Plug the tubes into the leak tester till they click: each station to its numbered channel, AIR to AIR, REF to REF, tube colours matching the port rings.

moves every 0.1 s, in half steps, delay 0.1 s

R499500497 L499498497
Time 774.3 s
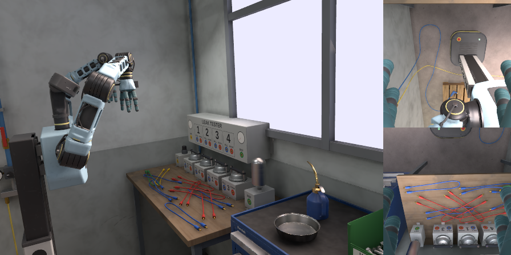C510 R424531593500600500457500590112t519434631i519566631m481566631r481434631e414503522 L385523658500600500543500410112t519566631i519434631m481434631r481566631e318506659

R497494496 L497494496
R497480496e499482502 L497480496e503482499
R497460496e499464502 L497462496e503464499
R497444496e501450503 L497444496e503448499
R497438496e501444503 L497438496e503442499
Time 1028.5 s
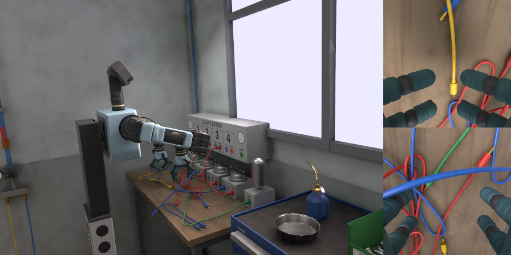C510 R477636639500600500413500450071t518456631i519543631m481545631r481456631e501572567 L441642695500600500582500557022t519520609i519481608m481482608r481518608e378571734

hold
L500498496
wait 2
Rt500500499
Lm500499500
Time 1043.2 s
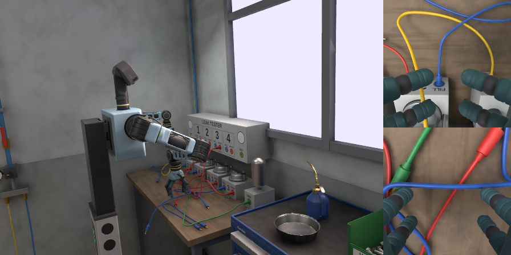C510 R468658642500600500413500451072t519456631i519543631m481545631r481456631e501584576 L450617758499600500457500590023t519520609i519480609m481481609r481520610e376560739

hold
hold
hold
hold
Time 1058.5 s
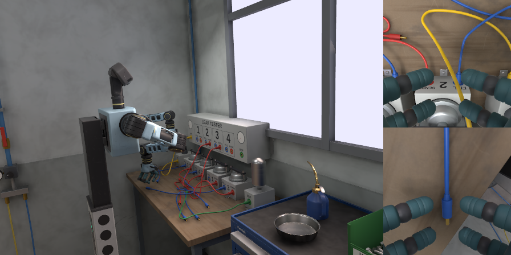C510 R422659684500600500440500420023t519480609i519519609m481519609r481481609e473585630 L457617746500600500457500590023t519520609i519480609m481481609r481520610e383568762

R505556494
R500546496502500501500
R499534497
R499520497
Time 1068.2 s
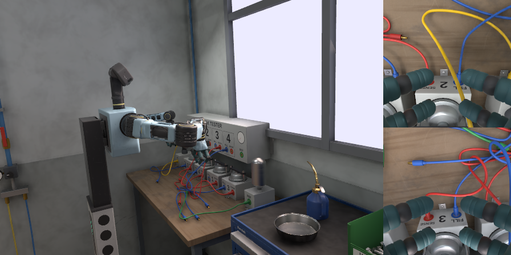C510 R504618627503600502469499595023t519480609i519520609m481520609r481480609e488559553 L457617746500600500457500590023t519520609i519480609m481481609r481520610e382568762

R502618361498520504500
R502616361498520504500
R504614362499518502500
R504610367499514502500
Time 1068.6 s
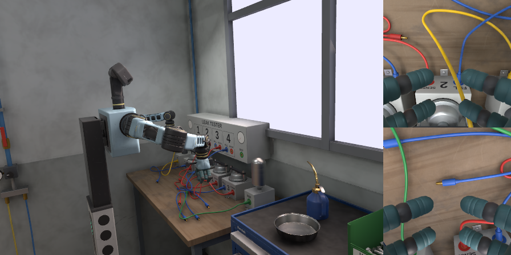C510 R505636605500600501480499598023t519480609i519520609m481520609r481480609e476560539 L457617746500600500457500590023t519520609i519480609m481481609r481520610e382568762

R502598381497510501500
R501580401
R501554434
R499528464
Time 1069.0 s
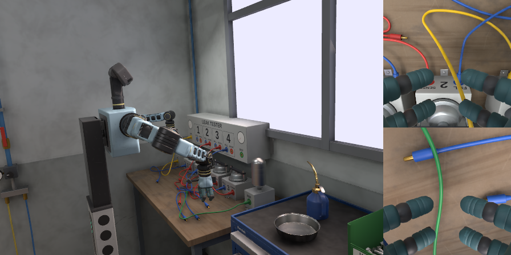C510 R506652588499600500486500599023t519480609i519520609m481520609r481480609e468559533 L457617745500600500457500590023t519520609i519480609m481481609r481520610e383568762

hold
hold
hold
hold
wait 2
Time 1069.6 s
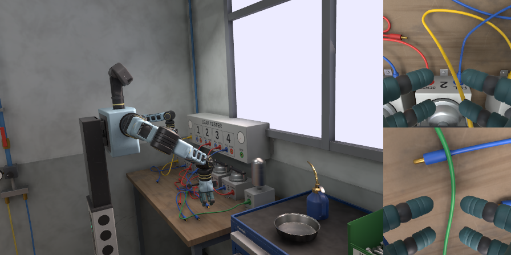C510 R506654585500600500486500599023t519480609i519520609m481520609r481480609e467559532 L457617745500600500457500590023t519520609i519480609m481481609r481520610e383568762

R496498503
hold
hold
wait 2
R494514504
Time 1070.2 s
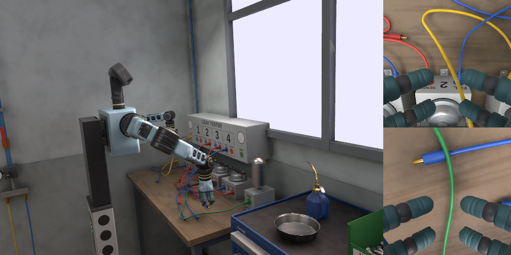C510 R506654585500600500486500599023t519480609i519520609m481520609r481480609e467559532 L457617745500600500457500590023t519520609i519480609m481481609r481520610e383568762

R488528506501498503500
R485540508501496503500
R484546506501494503500
R487548505
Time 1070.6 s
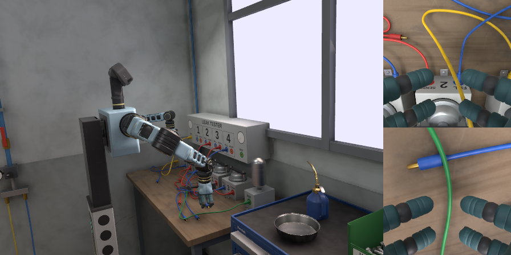C510 R505658586499600500485500599023t519480609i519520609m481520609r481480609e468561533 L457617745500600500457500590023t519520609i519480609m481481609r481520610e383568762

R490548502
R495542502e518514518
R497532501
R498520499
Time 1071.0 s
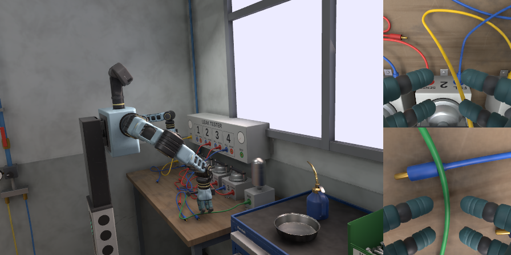C510 R503666586498600500483499599023t519480609i519520609m481520609r481480609e471564535 L457617745500600500457500590023t519520609i519480609m481481609r481520610e383568762

hold
hold
Rt500505500i500495500m500495500r500505500
hold
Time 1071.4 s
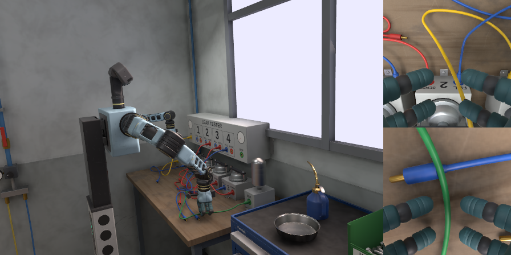C510 R503667586498600500483499599023t519480609i519520609m481520609r481480609e472564536 L457617745500600500457500590023t519520609i519480609m481481609r481520610e383568762

Rt500505500i500495500m500495500r500505500
Rt500505500i500495500m500495500r500505500
Rt500505500i500495500m500495500r500505500
Rt500505500i500495500m500495500r500505500
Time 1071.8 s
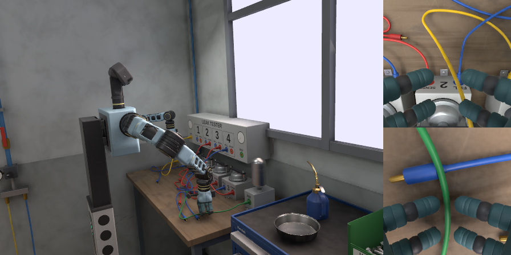C510 R503667586498600500483499599010t519487610i519514609m481514609r481487609e472564536 L457617746500600500457500590023t519520609i519480609m481481609r481520610e383568762

Rt500505500i500495500m500495500r500505500
Rt500505500i500495500m500495500r500505500
Rt500505500i500495500m500495500r500505500
Rt500504499i500494499m500495500r500505500
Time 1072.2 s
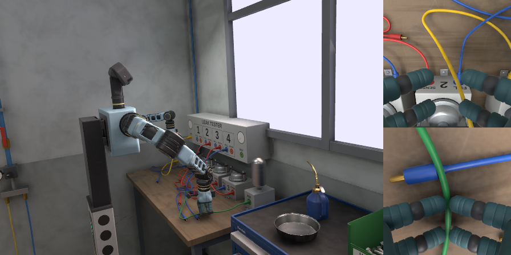C510 R503667586498600500483499599002t519492610i519510610m481509610r481491610e472564536 L457617745500600500457500590023t519520609i519480609m481481609r481520610e383568762

Rt500501498i500499498m500494499r500506499
Rt500504497i500496497m500496497r500504497
Rt500506495i500493494m500494494r500507494
Rt500508495i500490493m500491492r500509492
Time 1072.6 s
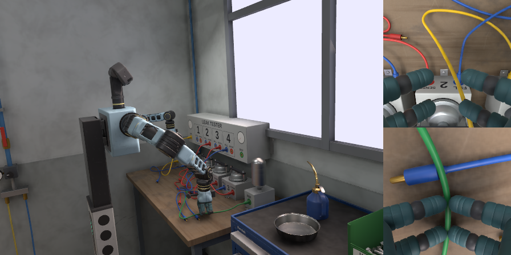C510 R503667586498600500483499599001t519492611i519509610m481508611r481492611e472564536 L457617745500600500457500590023t519520609i519480609m481481609r481520610e383568762

hold
R498494499500498500500
R501462494500492500500
R503426484500482500500
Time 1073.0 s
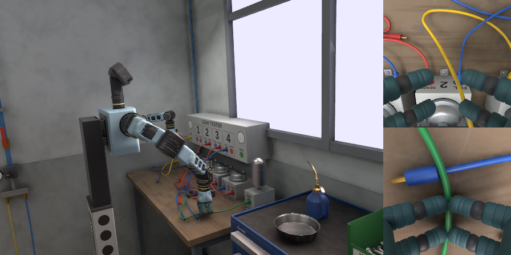C510 R503667586498600500482499598000t519493610i519509610m481508610r481492610e472564536 L457617745500600500457500590023t519520609i519480609m481481609r481520610e383568762

R515410454500464500500
R527418424500446500500
R541456396500430500500
R552498383500422500500
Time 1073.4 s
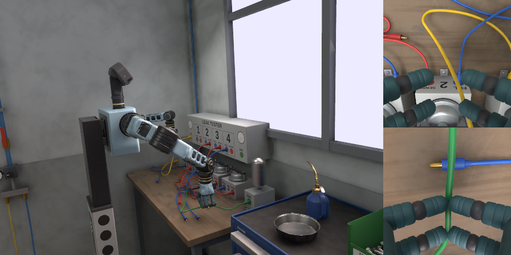C510 R506655579498600500463499593000t519494610i519509610m481508610r481493610e466558531 L457617746500600500457500590023t519520609i519480609m481481609r481520610e383568762

R555540382498422499500
R551566394498428499500
R543576416498444499500
R529574441498462499500
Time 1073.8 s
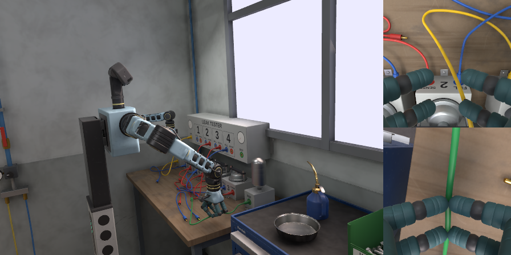C510 R515661562498600499430499571000t519494610i519509610m481508610r481492610e464557530 L457617745500600500457500590023t519520609i519480609m481481609r481520610e383568762

R516552466
hold
hold
hold
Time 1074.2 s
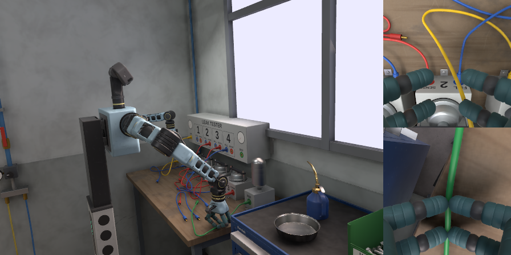C510 R518668556498600498422500562000t519494610i519509610m481508610r481492610e468561533 L457617746500600500457500590023t519520609i519480609m481481609r481520610e383568762

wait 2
Rt500504496i500492494m500493494r500506494
Rt500496498i500501497m500502497r500498497
Rt500487499i500510499m500511499r500489499
Rt500485500i500513500m500514500r500486500
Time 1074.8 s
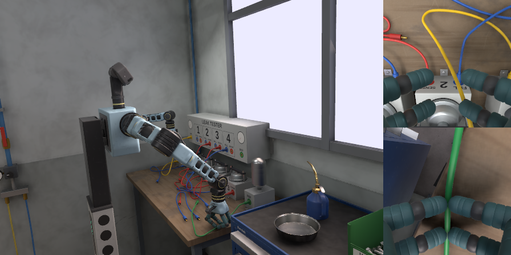C510 R518669556499600498422500562002t519491609i519510609m481509609r481491609e468561533 L457617746500600500457500590023t519520609i519480609m481481609r481520610e382568762

Rt500488500i500512500m500513500r500487500
Ri500507500m500507500
Rr500497500
hold
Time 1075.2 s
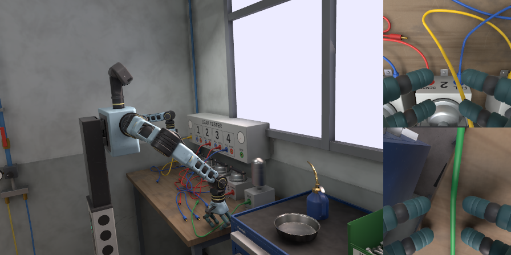C510 R518669555499600498422500562029t519477609i519522609m481522609r481478609e468561533 L457617745500600500457500590023t519520609i519480609m481481609r481520610e383568762

hold
R497496501
R498494499
R498494499
R498494499
R497492501
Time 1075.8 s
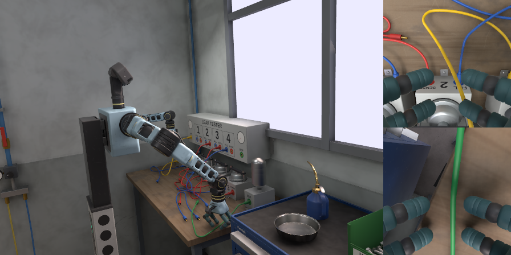C510 R518668555499600498422500562029t519477609i519523609m481522609r481477609e468561532 L457617745500600500457500590023t519520609i519480609m481481609r481520610e383568762

R497490501
R497490501
R497492501
hold
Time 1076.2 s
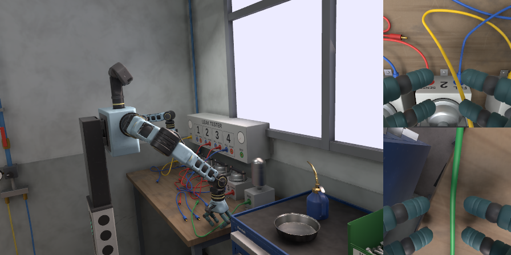C510 R518667556499600498422500562029t519477609i519523609m481522609r481477609e467560532 L457617745500600500457500590023t519520609i519480609m481481609r481520610e383568762

hold
hold
R497462501501512498500t500501500i500499500m500499500r500501500
R491428505501528498500t500502499i500497498m500497498r500503498
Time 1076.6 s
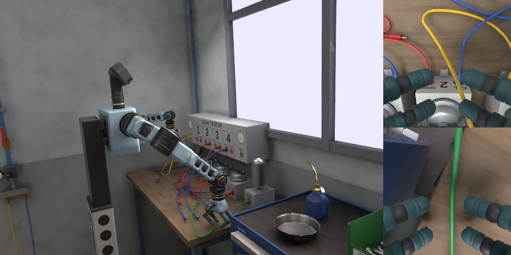C510 R518667556499600498422500562029t519477609i519523609m481522609r481477609e467560532 L457617745500600500457500590023t519520609i519480609m481481609r481520610e383568762

R479410512501554498500t500503500i500497500m500497500r500503500
R463418522500578500500t500502499i500497499m500497499r500503499
R449438531500594500500t500500501i500501501m500501501r500500501
R442456537500600500500t500502499i500497499m500498499r500503499
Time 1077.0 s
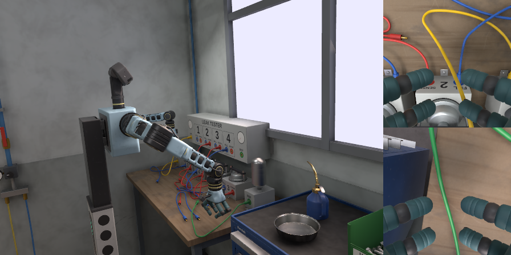C510 R514655558499600499443501582024t519480608i519520608m481519608r481480609e462555528 L457617745500600500457500590023t519520609i519480609m481481609r481520610e383568762

R442472538502604501500t500499501i500500501m500501501r500500501
R440484538502604501500t500502499i500497499m500497499r500503499e475490488
R440492538502604501500t500500501i500501501m500500501r500499501e478494490
R440496538500604500500e480496490
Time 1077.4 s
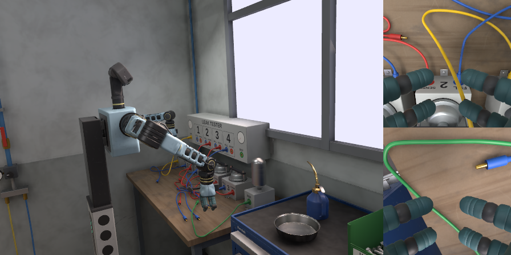C510 R506650563499600500494500600022t519480608i519519608m481519608r481482609e457551526 L457617745500600500457500590023t519520609i519480609m481481609r481520610e383568762

R442498538500604500500m500501501e484494492
R440498538500606500500r500499500e488496497
R439500539500606500500e489496495
R436500540500604500500
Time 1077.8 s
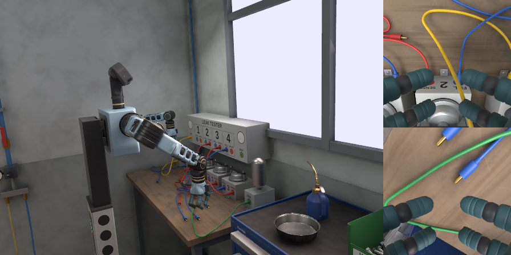C510 R497650569499600500548500587023t519480609i519520609m481519609r481481609e454550525 L457617745500600500457500590023t519520609i519480609m481481609r481520610e383568762

R430500544498604499500
R424504548498600499500
R421514549498584499500
R427526545501562498500
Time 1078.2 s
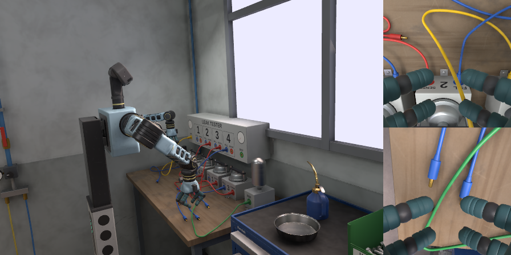C510 R486650576500600500587500549023t519480609i519520609m481519609r481480609e453550524 L457617745500600500457500590023t519520609i519480609m481481609r481520610e383568762

R449524533
R469516518502518501500
hold
hold
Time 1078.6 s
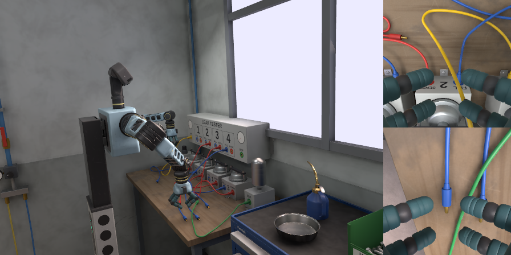C510 R478654581500600500595500530023t519480609i519520609m481519609r481480609e455552525 L457617746500600500457500590023t519520609i519480609m481481609r481520610e383568762

R498500499500500500500
R498498499
R497502501
R497520507
R496542513498500499500
R495560520498502499500
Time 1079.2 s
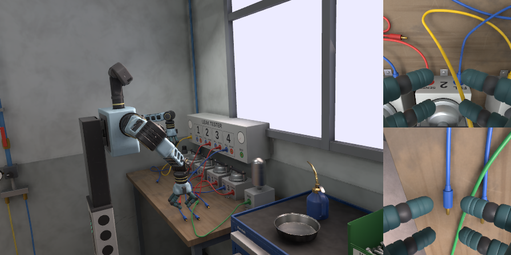C510 R478654581500600500595500530023t519480609i519520609m481519609r481480609e456552525 L457617746500600500457500590023t519520609i519480609m481481609r481520610e383568762

R496566522
R497562516498502499500
R496556509
R496544503
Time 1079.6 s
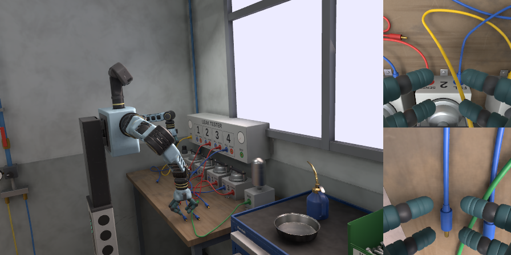C510 R478664584500600499596500529023t519480609i519520609m481519609r481480609e463559529 L457617746500600500457500590023t519520609i519480609m481481609r481520610e383568762

R497534501
R496522498
hold
Rt500504500i500496500m500495500r500505500
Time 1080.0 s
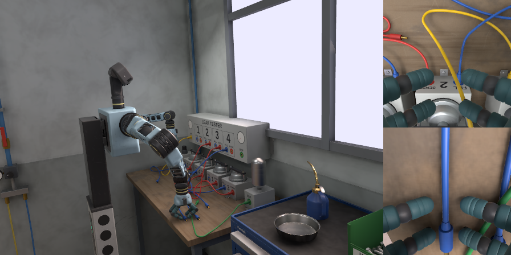C510 R478670585500600499596500529023t519481609i519520608m481519609r481480609e466562531 L457617746500600500457500590023t519520609i519480609m481481609r481520610e383568762

Rt500504501i500496501
Rt500504501i500496501
Rt500504501i500496501m500496501r500504501
Rt500504501i500496501m500496501r500504501
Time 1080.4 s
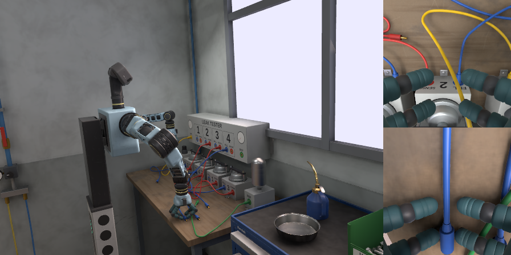C510 R477670585500600499596500529015t519485608i519516608m481515608r481485608e466562531 L457617746500600500457500590023t519520609i519480609m481481609r481520610e383568762

Rt500504501m500501501r500499501
Rt500504501i500496501
Rt500504501i500496501
Rt500504501
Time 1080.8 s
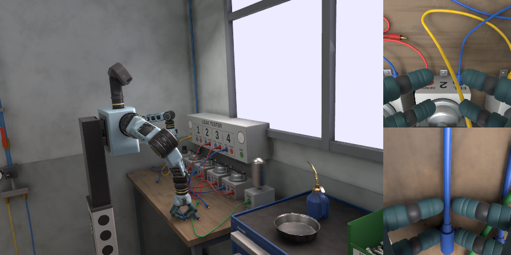C510 R477670585501600499596500529006t519490608i519512608m481514608r481486608e466562532 L457617746500600500457500590023t519520609i519480609m481481609r481520610e383568762

Rt500504501i500496501
Rt500499501i500501501r500500501
Rt500506495i500490493m500489493r500511493
Rt500512488i500481482m500479482r500521482
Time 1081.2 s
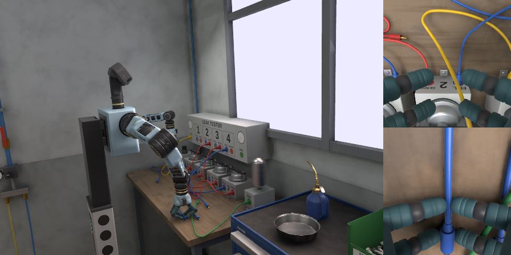C510 R477670585500600500596500529002t519492608i519511608m481515608r481485608e466562531 L457617746500600500457500590023t519520609i519480609m481481609r481520610e383568762

Rt500516484i500476474m500475474r500524474
Rm500477476r500523476
Ri500477476
hold
